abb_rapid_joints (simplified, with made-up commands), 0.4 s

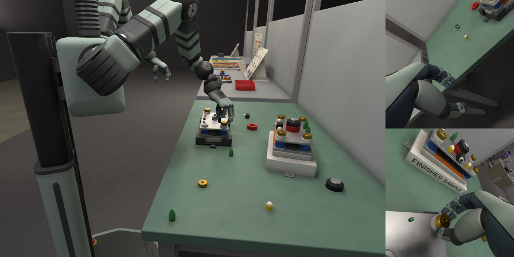R joints 130 -12 39 100 67 -24 71, 475 -118 941, 0 0 -100, 35 -94 0, 21, tips 11 22 104, 21 57 105, 4 56 105, -8 36 47. L joints 163 16 -54 127 -43 -14 -59, 374 390 1015, 0 -1 -100, -94 34 -1, 37, tips 12 -15 105, 20 -64 105, 5 -64 105, -8 -34 55. Torso joints 724. Base. Camera 53 -863 1248, 34 86 -37, 93 -37 1
T_ROB_R: MoveAbsJ [129.7,-11.8,39.2,100.0,67.4,-23.5,71.0], v10, fine, tool0;
T_ROB_R: g_MoveTo 21.2;
T_ROB_R: Set_thumb [10.7,22.4,104.2];
T_ROB_R: Set_index [21.0,56.6,105.4];
T_ROB_R: Set_middle [4.5,55.8,105.1];
T_ROB_R: Set_ring [-8.2,36.0,47.1];
T_ROB_L: MoveAbsJ [162.7,15.7,-54.5,127.4,-42.9,-14.0,-58.6], v10, fine, tool0;
T_ROB_L: g_MoveTo 37.2;
T_ROB_L: Set_thumb [12.2,-14.5,104.5];
T_ROB_L: Set_index [19.5,-64.3,105.0];
T_ROB_L: Set_middle [4.8,-64.4,105.4];
T_ROB_L: Set_ring [-8.3,-33.7,55.0];
Set_torso [723.8];
Set_base [0.0,0.0,0.0];

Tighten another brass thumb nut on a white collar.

T_ROB_R: MoveAbsJ [135.0,-5.5,39.0,115.0,57.5,-2.9,54.3], v150, fine, tool0;
T_ROB_R: g_MoveTo 30.2;
T_ROB_R: Set_thumb [12.7,15.9,104.2];
T_ROB_R: Set_index [21.0,62.0,105.4];
T_ROB_R: Set_middle [4.4,62.4,105.2];
T_ROB_R: Set_ring [-8.2,35.0,49.1];
T_ROB_L: MoveAbsJ [162.9,15.4,-54.5,127.4,-42.9,-14.2,-58.4], v10, fine, tool0;
T_ROB_L: Set_thumb [12.3,-14.2,104.6];
T_ROB_L: Set_index [19.5,-64.4,105.0];
T_ROB_L: Set_ring [-8.3,-33.7,54.4];
Set_torso [722.4];
Set_base [0.3,0.1,0.0];
